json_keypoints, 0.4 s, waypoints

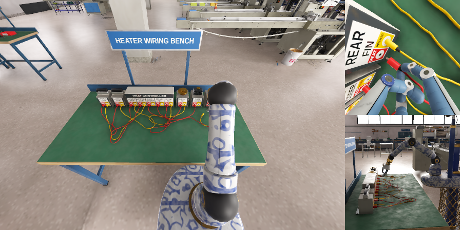R 662 -159 42, 41 0 -91, -91 -1 -41, 14, tips 0 27 99, 9 1 146, -9 1 146. Base. Head 0 49. Camera 19 151 711, 66 0 -75, 0 -100 0
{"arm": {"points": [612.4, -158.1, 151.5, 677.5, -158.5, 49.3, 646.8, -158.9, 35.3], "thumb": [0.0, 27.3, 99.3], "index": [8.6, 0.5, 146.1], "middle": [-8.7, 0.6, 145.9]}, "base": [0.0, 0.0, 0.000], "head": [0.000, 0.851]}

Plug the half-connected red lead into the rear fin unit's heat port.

{"arm": {"points": [615.2, -157.7, 150.7, 674.8, -158.5, 46.1, 656.7, -158.8, 37.6], "thumb": [0.0, 27.2, 99.4], "index": [-1.4, -0.5, 141.2], "middle": [1.3, -0.5, 141.1]}, "base": [0.0, -0.1, 0.000]}
